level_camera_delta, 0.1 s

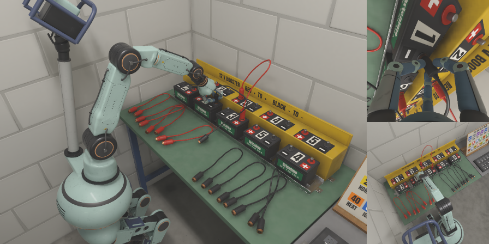R 124 811 1264, 44 84 33, 66 -55 51, 21, tips 0 -14 143, 16 11 145, -19 11 145. Base. Camera 949, -3 61 80, 100 5 0

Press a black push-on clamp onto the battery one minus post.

R500495500500500500502t500499500i502501500m499501500 B500500500
